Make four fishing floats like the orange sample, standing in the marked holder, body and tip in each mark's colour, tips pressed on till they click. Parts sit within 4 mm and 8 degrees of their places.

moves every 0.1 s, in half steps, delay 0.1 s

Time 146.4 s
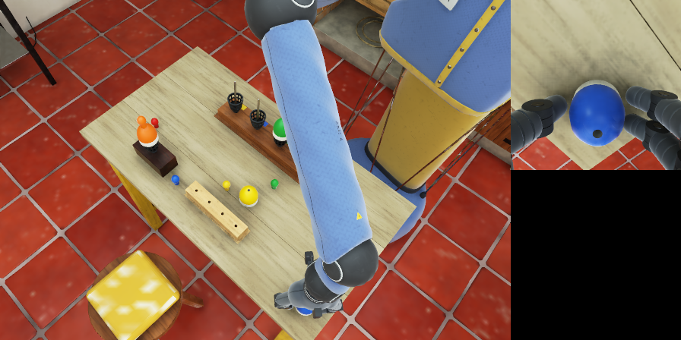C562 R537740286500600500600500504057t500460677i515539679m485539678e515605382

hold
Rt500505500i500494500m500495500
Rt500505500i500494500m500495500
Rt500506500i500494500m500495500
Rt500501500i500499500m500499500
Rt500504498i500496498m500497499
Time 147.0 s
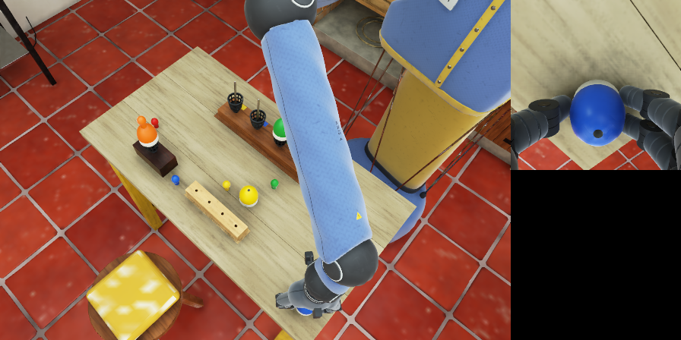C562 R536740286500600500600500504044t500466677i515532679m485533678e515605382

Rt500508497i500493497m500495498
Rt500511497i500491498m500492498
Ri500492498
R500484502
R501462504
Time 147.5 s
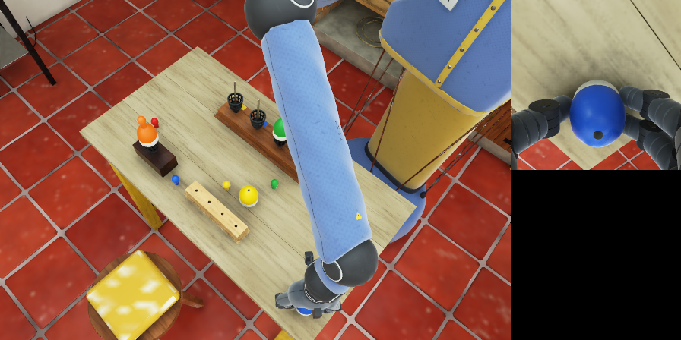C562 R536740286500600500600500504043t500467676i515531678m485532678e515605382

R497442523
R492430552
R483430575
R481440586e447450567
R480448592e448452571
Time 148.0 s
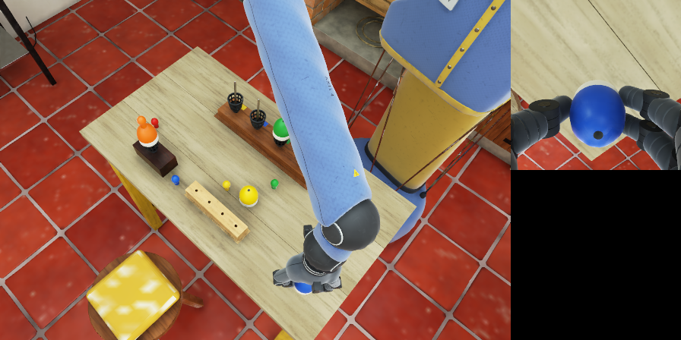C562 R534724298500600499600500504042t500467676i515531678m485532678e507593392

R480452594
R480456596
R481462598
R479464598e459468579
R479466598
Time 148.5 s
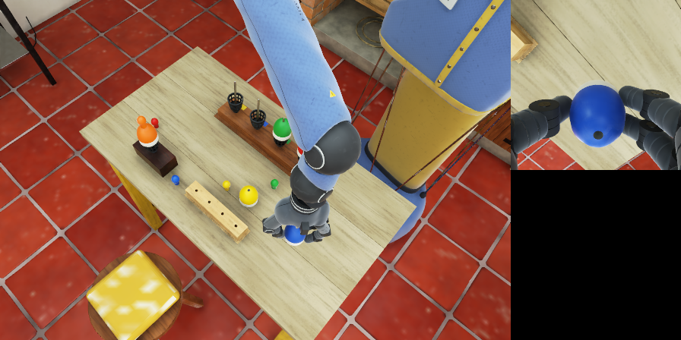C562 R528713324500600499600500504042t500467676i515531678m485532678e492581415

R479466600
R479468600
R479470600e469476588
R479472600e475472589
R481474600
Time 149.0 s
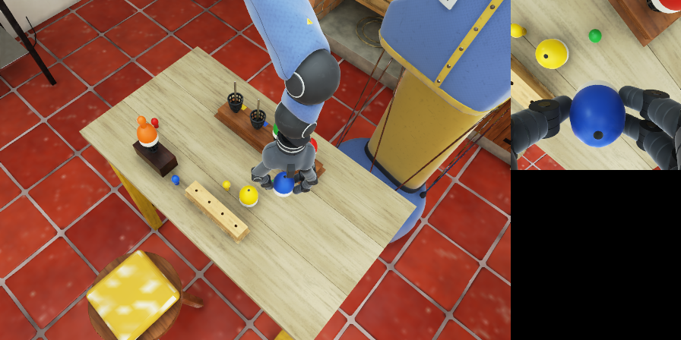C562 R521704352500600499600500504042t500467676i515531678m485532678e482573440

R479474602
R477476603
R477476603e483488604
R479478600e487488603
R479480600e490494607
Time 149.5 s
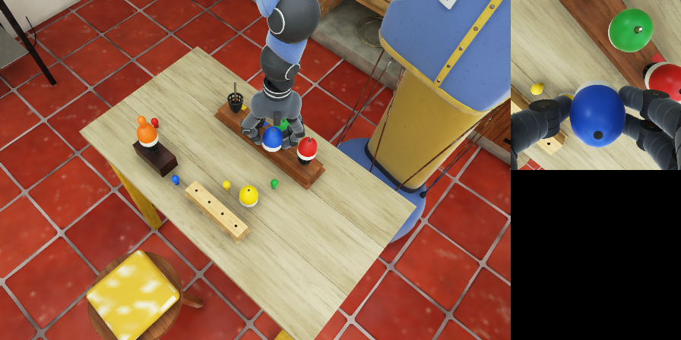C562 R515698380500600499600500504042t500467676i515531678m485532678e475568469

R481484600e492500608
R480486596e496504608
R481490588e499508599
R485496573e500512581
R490502554e501512559
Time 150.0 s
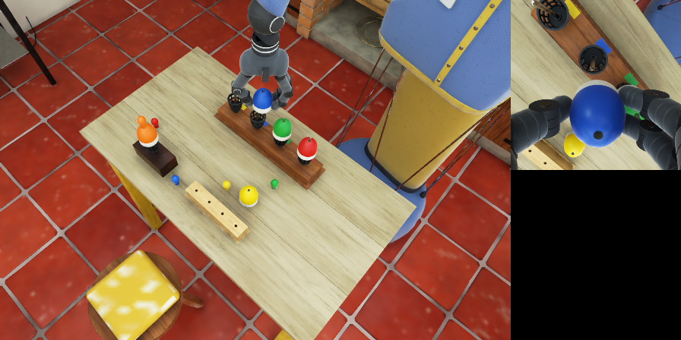C562 R509694406501600499600499504042t500467676i515531678m485532678e474567498

R497506531e499512535
R500506514
hold
hold
hold
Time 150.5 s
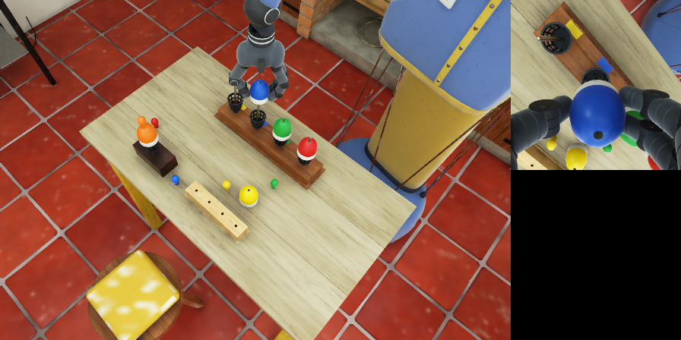C562 R507696413501600500600499504042t500467676i515531678m485532678e474569507

hold
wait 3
R504500497
R502506498
R502510498
R502510500
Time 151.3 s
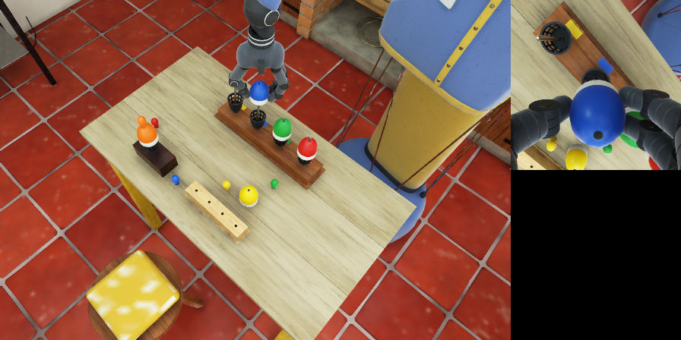C562 R507697412501600500600499504042t500467676i515531678m485532678e474570506

R504510499
R504514499
R504524499
R502536500
R502546500e489530492
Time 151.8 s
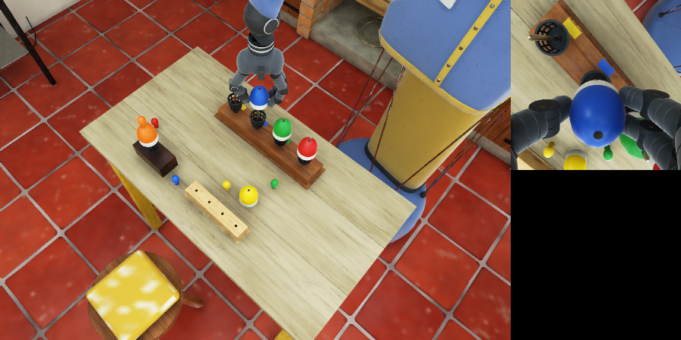C562 R507703412501600500600499504042t500467676i515531678m485532678e473573505

R504550499e488530490
R504542499
R504532499
R502522502
R502514502t500508498i500494499m500495499
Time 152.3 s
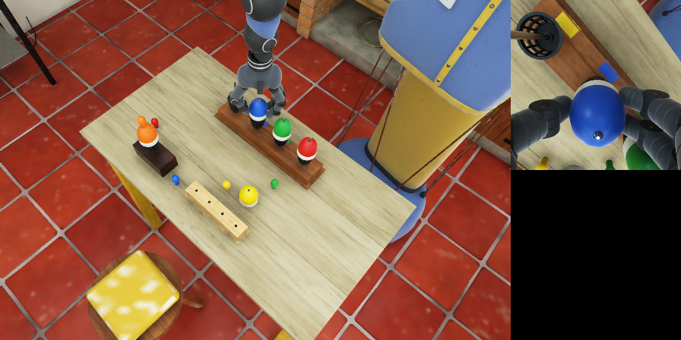C562 R507715412501600501600499504042t500467676i515531678m485532678e470580501

R502506500t500503500i500498500m500498500
R504500499t500499500i500501500m500501500
Rt500498500i500502500m500502500
Rt500497500i500503500m500503500
Rm500503500
Rm500502500
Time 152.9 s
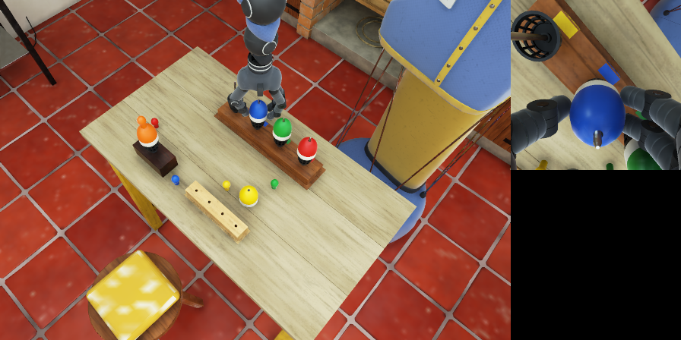C562 R507717412501600500600499504047t500464677i515533678m485534678e469582500

Ri500502500
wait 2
R502474500t500499500
R502448498500504500500t500496500i500504500m500503500
R502428488500516500500e514460512
R502424473500528500500e516454498
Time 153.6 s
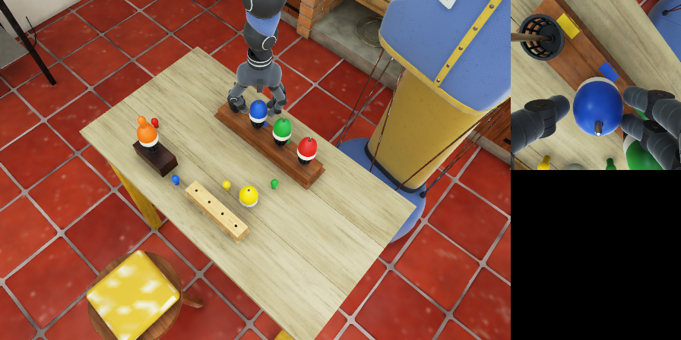C562 R507711412501600500600499503053t500461677i515537678m485537678e470579502

R499438452500534500500
R496458436502536500500
R494482424502536500500
R494500420500536500500
R494514420500538500500e497512428
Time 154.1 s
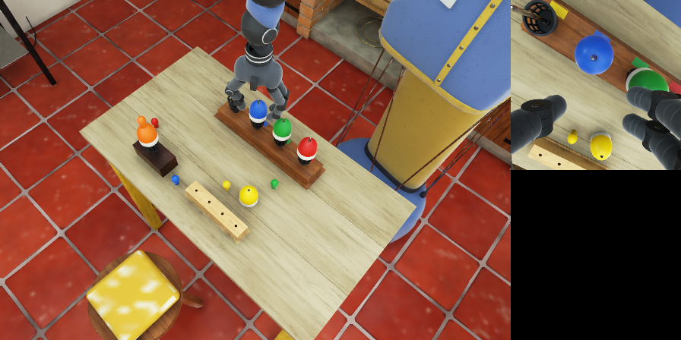C562 R506698398501600500596500472058t500459677i515540678m485539678e473570492

R494522424498538502500e497516430
R497530426498536502500e496526432
R495534428498536502500
R495538430498536500500
R496540432498536500500
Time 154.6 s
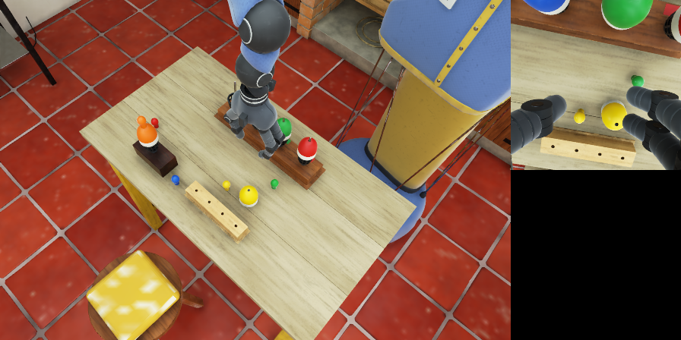C562 R503705377500600501580500440058t500459677i515540678m485539678e472575471

R495544438498534502500
R496546444498532502500
R497546454498528500500e501540453
R499540464498520500500
R501530478498510502500
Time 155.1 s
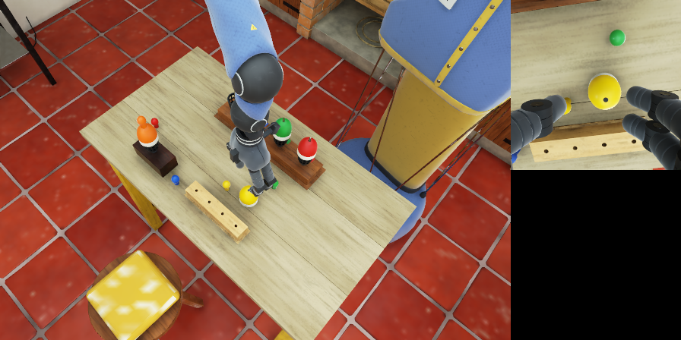C562 R501718361501600501557500418058t500459677i515540678m485539678e472586454

R502524490
R501512496
hold
hold
hold
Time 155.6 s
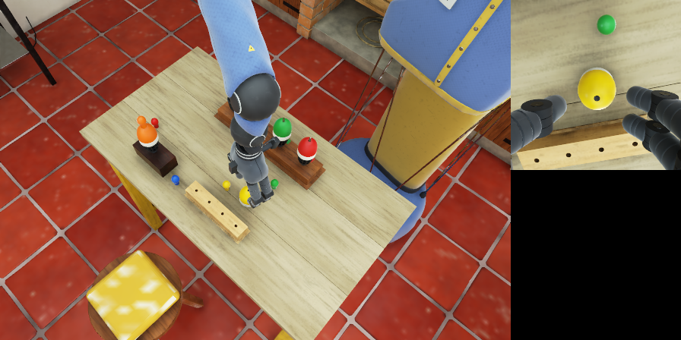C562 R501724357500600500553500415058t500459677i515540678m485539678e472590450

R504514499
R504532501
R504546501
R502550500e497534490
R502544500e497530492
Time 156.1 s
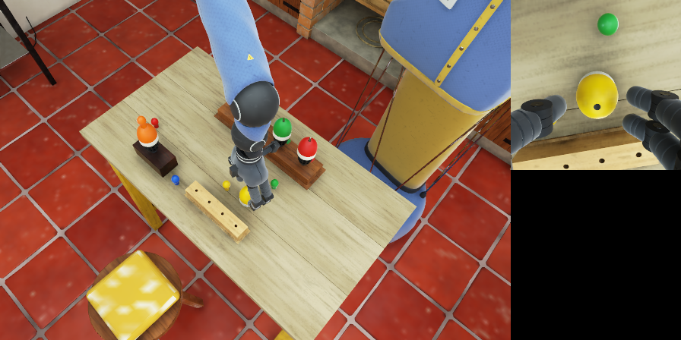C562 R501731358500600501554501416058t500459677i515540678m485539678e472595449

R504534499500500500500e495528497
R504524499e497522496
R502514500e498516498
R502506500e498510500
Re498504502
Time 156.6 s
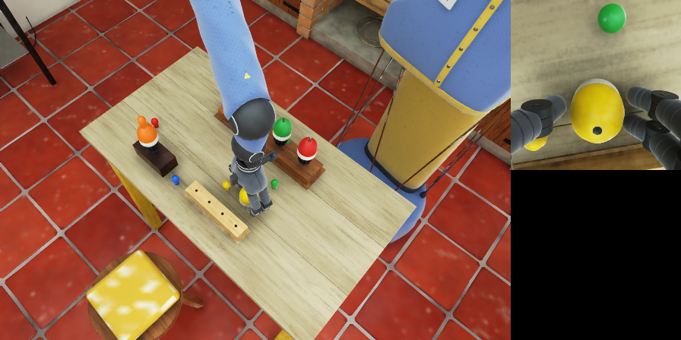C562 R501740358500600501554500416058t500459677i515540678m485539678e472601447

hold
Rt500504500i500495500m500496500
Rt500505500m500495500
Rt500505500i500494500m500495500
Rt500505500i500494500m500495500
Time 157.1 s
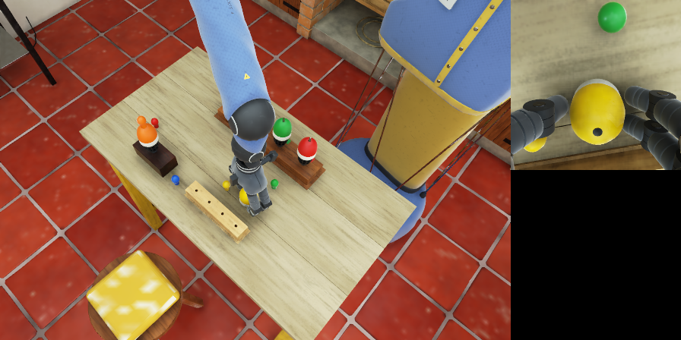C562 R501740358500600500554500416052t500462677i515536678m485536678e471601447

Rt500505500i500494500m500495500
Rt500501500i500499500m500495500
Rm500495500
Rt500504499i500496499m500499500
Rt500509498i500493498m500497499
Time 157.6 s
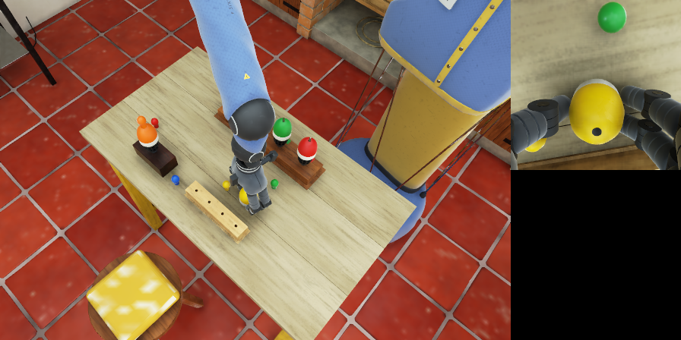C562 R501740358500600500554500416045t500465677i515533679m485530678e472601447

Rt500512497i500491498m500494498
R504494499i500491498m500493498
R504474501t500511497i500490498
R503448504500498500500
R500424516500484500500e500450528
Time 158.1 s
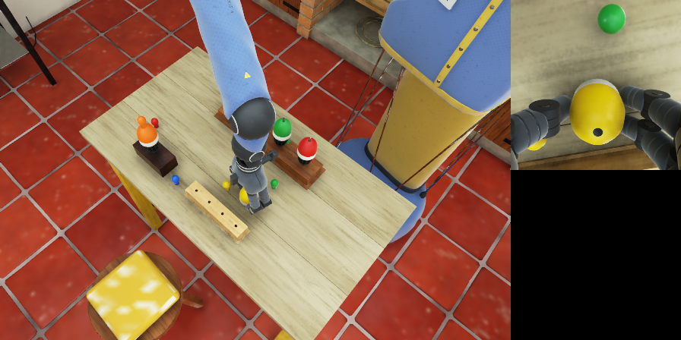C562 R501738358500600500554500416042t500467676i515532678m485530678e472599448

R497410531500470500500e502436540
R495412547500464500500e501436557
R493420562502462500500e498442569
R493430572502462500500e498450577
R489438576502464500500e499458583
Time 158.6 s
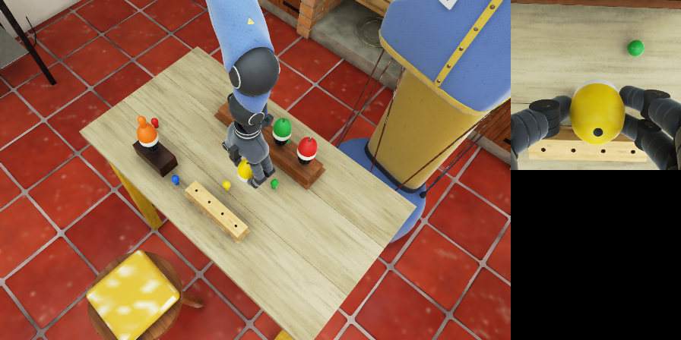C562 R500716368500600500574500433042t500467676i515532678m485530678e472583462

R488446583502464500500e499464589
R489452587502462500500e502468593
R490458591502462500500e503474599
R488462593502464500500e505482600
R488466595502464500500e508488604
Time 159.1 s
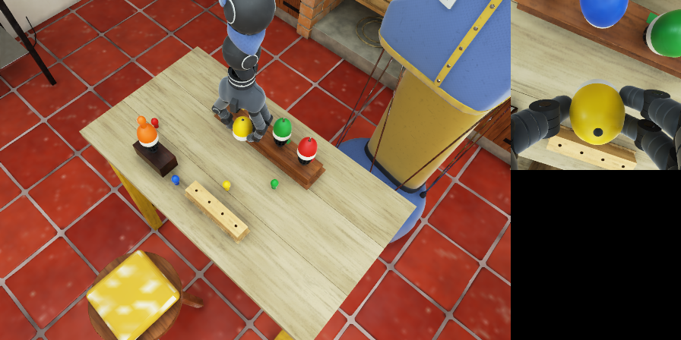C562 R496702391500600499593500463042t500467676i515532678m485530678e472572488

R488470595502462500500e510494606
R488476593502464500500e513500601
R487482589502466500500e515506599
R491490576502474500500e513514585
R493494562502484500500e512514565
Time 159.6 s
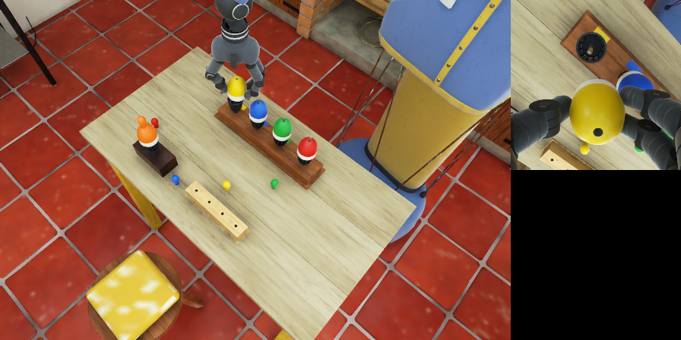C562 R492695417500600499600500497042t500467676i515532678m485530678e476570517

R494500541
R500504524502498502500
R502504512
R502498502502500500500
hold
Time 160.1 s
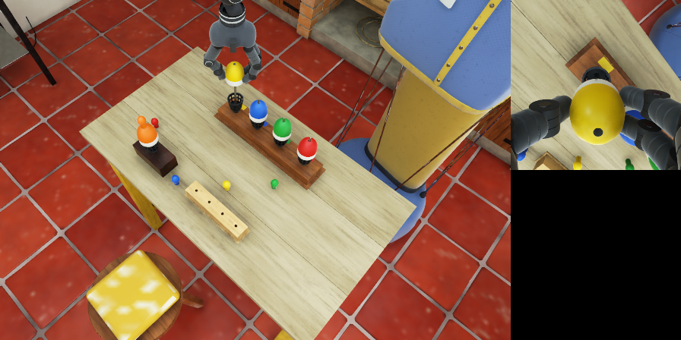C562 R491696428500600500600500505042t500467676i515532678m485530678e478572528

hold
R504502499
R504506499
R504508497
R504508497
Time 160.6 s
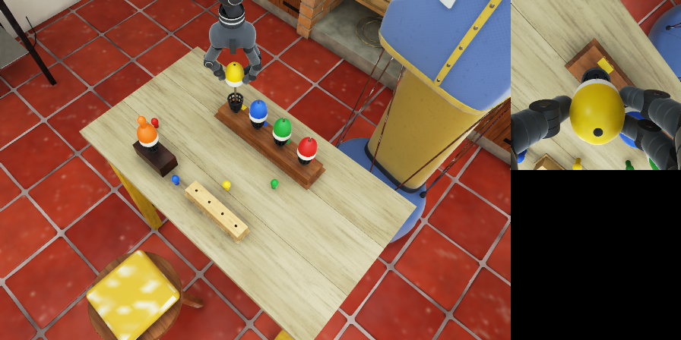C562 R491697428501600500600499504042t500467676i515532678m485530678e477573527

R504510499
R504514499
R502526500
R502536500
R504544501e490524500
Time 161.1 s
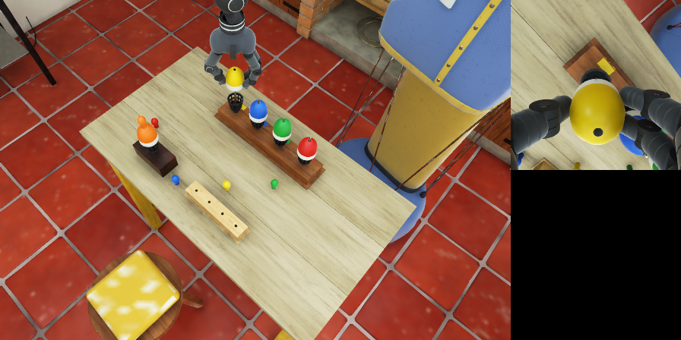C562 R491702427501600501600499504042t500467676i515532678m485530678e476575526

R504548501e489526496
R502542500
R502534500e488540504
R502524500e490544512
R502516500t500508498i500493498m500494498e492538513
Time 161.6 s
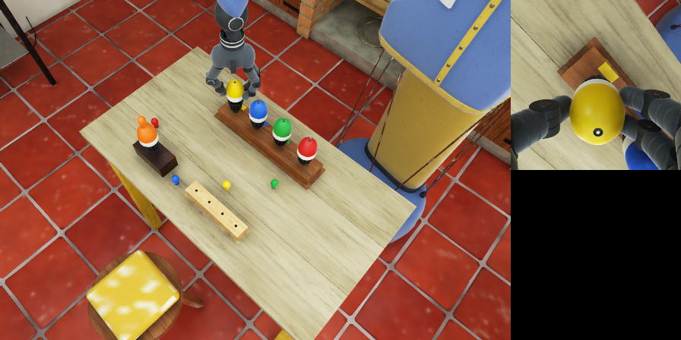C562 R491714428501600501600499504042t500467676i515532678m485530678e473583523

Rt500503500i500498500m500498500
R504498499t500499500i500501500m500501500
Rt500498500i500502500m500502500
Rt500497500i500503500m500503500
Rt500497500i500503500m500504500
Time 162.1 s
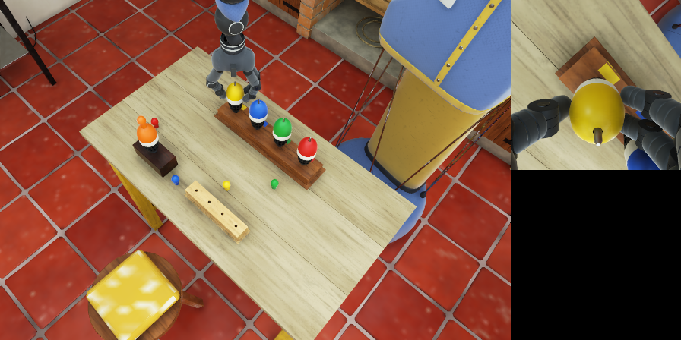C562 R491716428501600501600499504045t500465677i515534679m485532678e472587524

Ri500503500m500504500
Rt500499500
hold
Ri500500499
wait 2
R504472499
R504442499
R502416500
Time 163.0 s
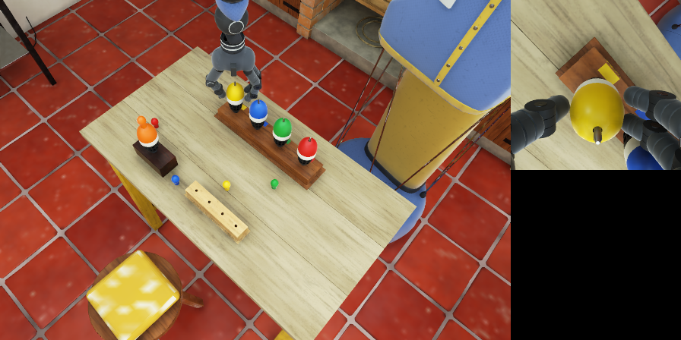C562 R491714428501600500600499504052t500462677i515537678m485536678e472586524

R494408499t500505500i500496500m500495500e520456525
R463424496t500512500i500489500m500488500
R429450489t500512500i500489500m500488500
R408486484t500506500i500495501m500494500
R402512483t500503500i500496500m500496500e492510487
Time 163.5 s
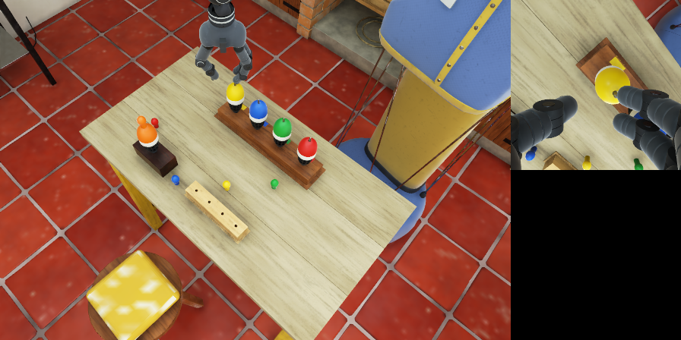C562 R482695427501600500600499504033t500472677i515528678m485527678e476577529

R405528484t500503499i500499499m500498499e489514481
R408534484t500506498i500496499m500495499e486520478
R413540485t500501500i500498500m500499500e486522472
R415546487t500498501
R417552488
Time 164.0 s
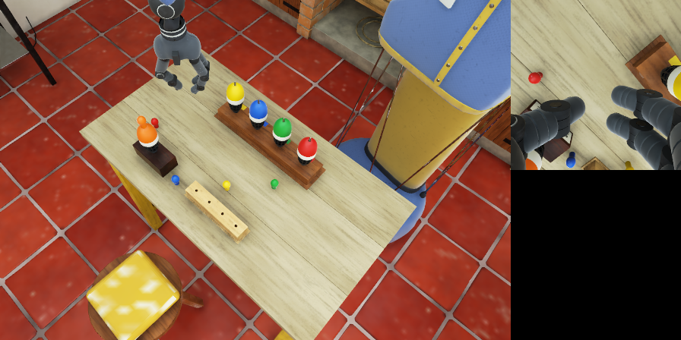C562 R455703422502600501600498504022t500478676i515524677m485522678e473581522

R419558488m500501500
R425562487
R438564489
R452560491499500504500e485554478
R467552493e486558488
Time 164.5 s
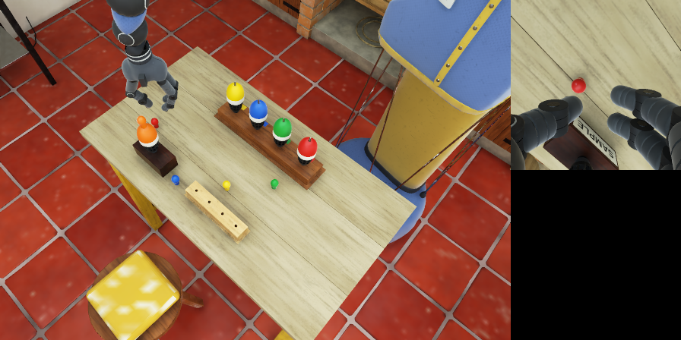C562 R434719419502600501600498504026t500475677i515524678m485523678e469590512

R484540498e491542491
R496528499e495522493
R502512500
hold
hold
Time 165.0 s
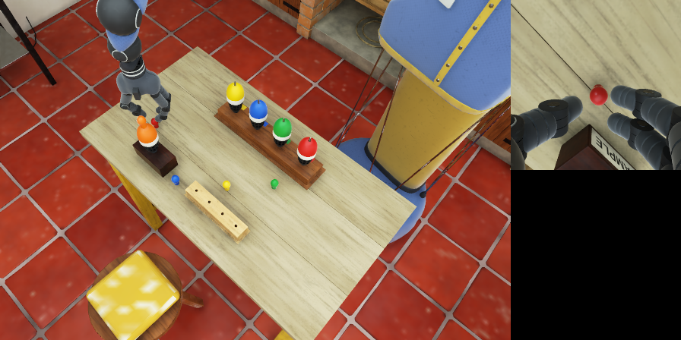C562 R428729419501600501600499504026t500475677i515524678m485523678e467598510

hold
R502510500
R502524500
R502530500
R504528499
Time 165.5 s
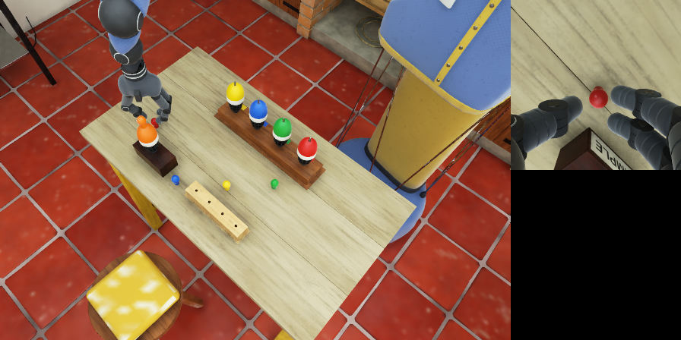C562 R428733419500600501600500504026t500475677i515524678m485523678e466600509

R504520499
R504510499
R504502497
hold
R502496500
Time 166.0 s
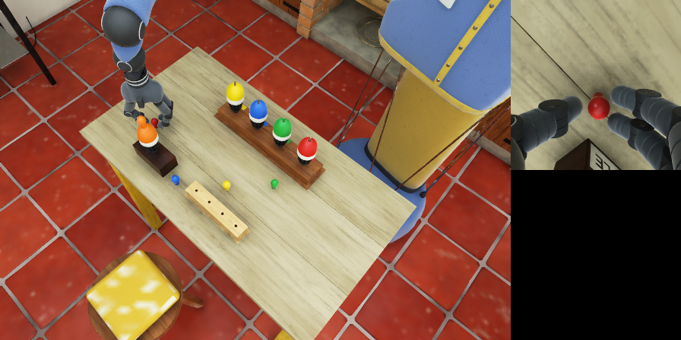C562 R429738419500600501600500504026t500475677i515524678m485523678e466603508

Rt500505500i500497500m500496500
Ri500496500m500495500
Rt500506500i500496500
Rt500505500i500496500m500495500
Rt500505500i500496500m500495500
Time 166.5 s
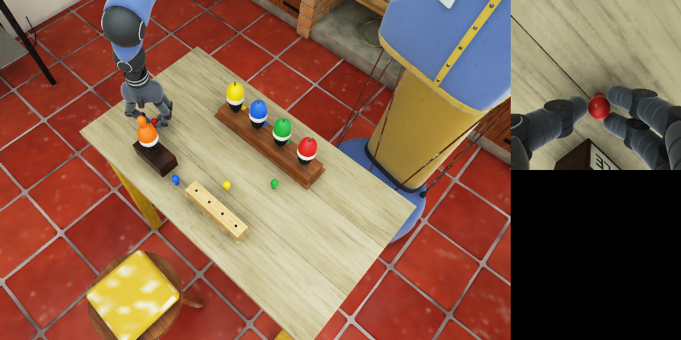C562 R428738419500600501600500504016t500481677i515520678m485519678e466603508

Rt500501500i500496500m500495500
Rt500503498i500499499m500499499
Rt500506497i500497498m500497498
R504494499t500507497
R510478498
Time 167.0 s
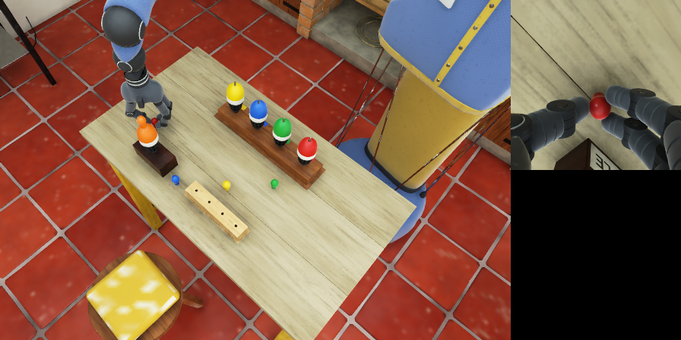C562 R428738419500600501600500504012t500483676i515519677m485517678e466603508

R521460495i500496499
R550450484e504476501
R579450476m500497499e504476499
R591452470e503478493
R592456470
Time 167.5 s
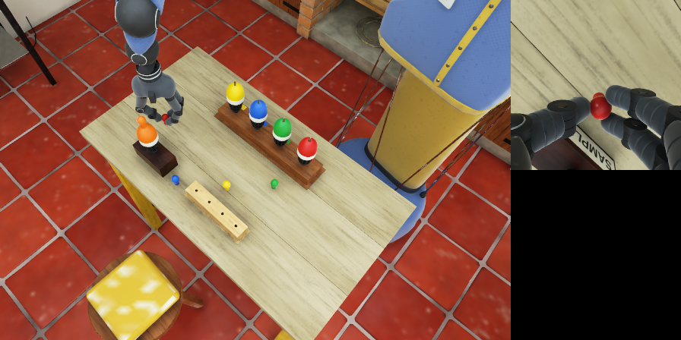C562 R441727414499600500600501504011t500484676i515519678m485516678e467597510

R592456470
R595458471
R595460471e501482480
R594460469e502478473
R594460469e502480471
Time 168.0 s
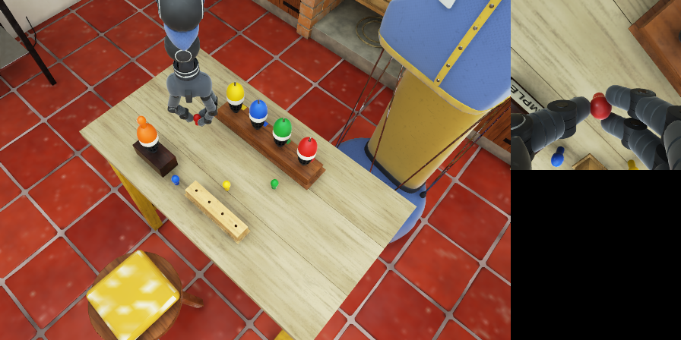C562 R466716406499600500600501504011t500484676i515519678m485516678e468591507

R596460469e501482467
R594460469e502480461
R594462469e502480461
R596464467e503480455
R596464469e505480453
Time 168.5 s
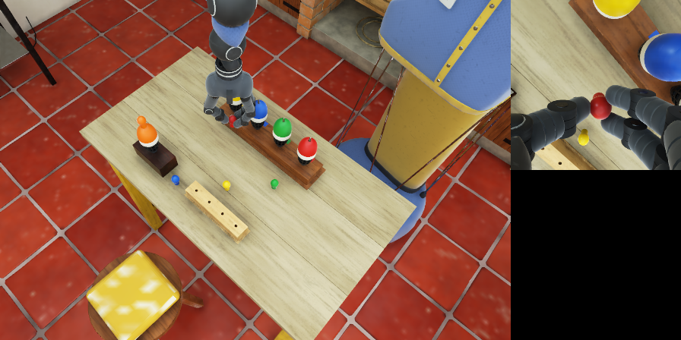C562 R491706398499600500600501504011t500484676i515519678m485516678e468584497

R596464469e508472448
R598464469e519444438
R598466467e523442436
R596468469e519462438
R593472472e515478441
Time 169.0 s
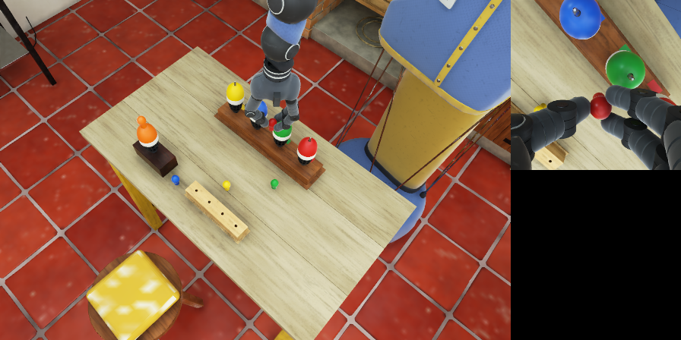C562 R518697389499600500600501504011t500484676i515519678m485516678e473571480

R589474472e515482441
R575482476e514488447
R561488478
R544498485
R527506492
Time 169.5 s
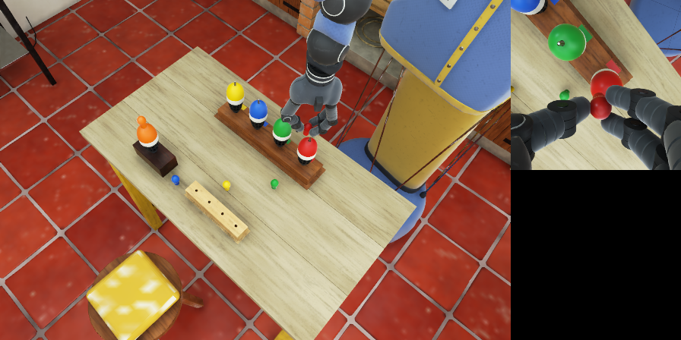C562 R538692382499600500600501504011t500484676i515519678m485516678e478565463

R514504498
hold
hold
hold
R502498498
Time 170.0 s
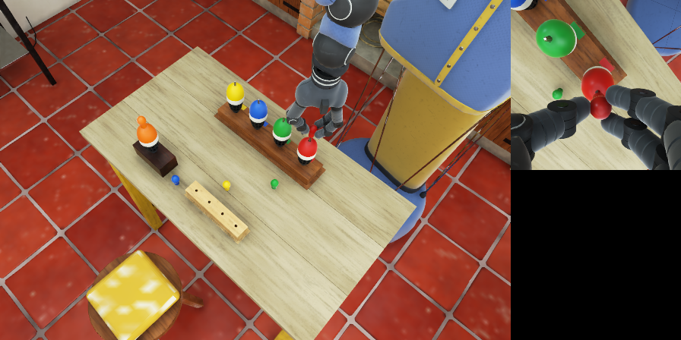C562 R540693382500600500600500504011t500484676i515519678m485516678e478566460

R502500498499500496500
R500504498499500494500
R500506500
R502506502
R504506499
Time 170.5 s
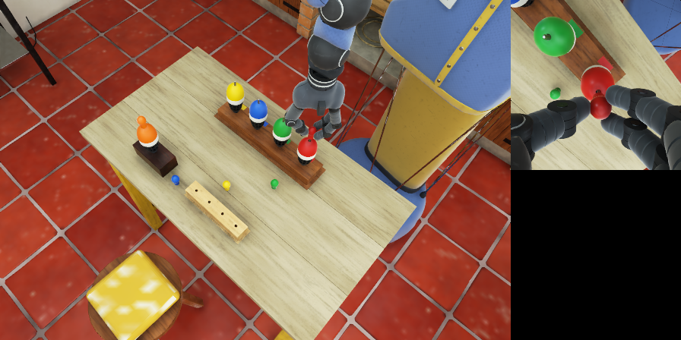C562 R539694382503600500600497504011t500484676i515519678m485516678e477568462

R504506499
R502506500
R502506500
hold
hold
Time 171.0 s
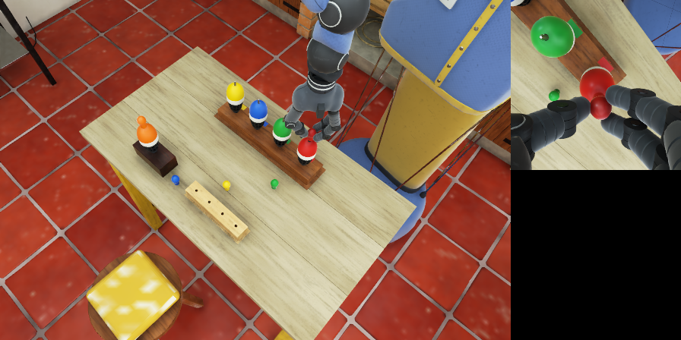C562 R539697382503600500600497504011t500484676i515519678m485516678e476570461

hold
R504504499t500508497i500492497m500493498
R502508500t500514494i500487495m500489496
R502510500t500515494i500486495m500488495
R502512500t500515494
R502512500m500489496
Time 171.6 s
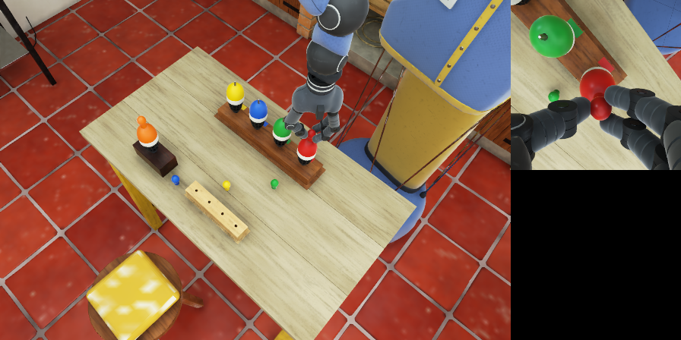C562 R539698382503600500600497504009t500484676i515517677m485515677e476571461

R504512499
R504504499
R504494499e501496506
R504490499e501492508
R504486499
